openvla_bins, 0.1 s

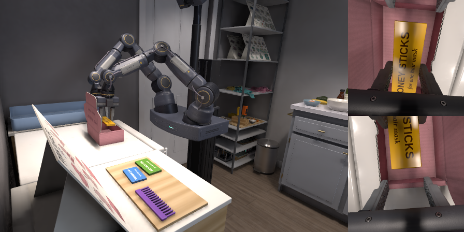R -413 9 1176, 16 99 -2, -81 12 -58, 60. L -354 18 1089, -12 97 22, 80 -4 60, 44. Base. Camera 1271, 5 -96 -27

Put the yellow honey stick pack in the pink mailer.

128 128 128 128 128 128 139 128 128 128 128 128 128 93 128 128 128
